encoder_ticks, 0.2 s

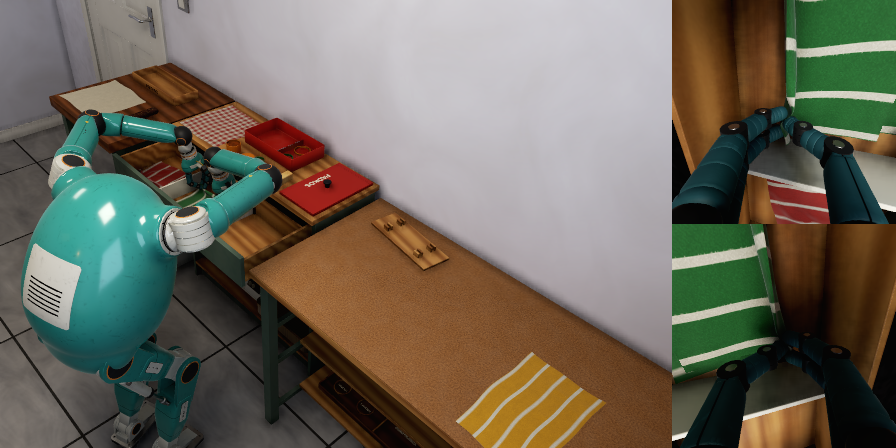R joints 113 32 -86 86 75 -78 98, 555 25 765, 24 -4 -97, 93 -28 24, 0, tips 0 -4 145, 12 6 147, -12 8 145. L joints 102 66 -80 96 82 -66 41, 591 194 766, 21 -9 -97, -94 25 -23, 0, tips 0 7 146, 12 -4 148, -12 -6 147. Torso joints 368. Base. Camera -830 -1165 2082, 70 38 -61, 51 -86 5
3339,2409,1073,3027,2901,1160,3166,0,0,-4,145,12,6,147,-12,8,145,3206,2796,1139,3145,2979,1297,2514,0,0,7,146,12,-4,148,-12,-6,147,368,0,0,2048

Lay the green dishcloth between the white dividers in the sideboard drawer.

3325,2400,1061,3000,2876,1176,3155,0,0,8,139,12,-7,142,-12,4,144,3190,2779,1137,3119,2953,1326,2510,0,0,-8,139,12,9,141,-12,5,142,368,0,0,2048
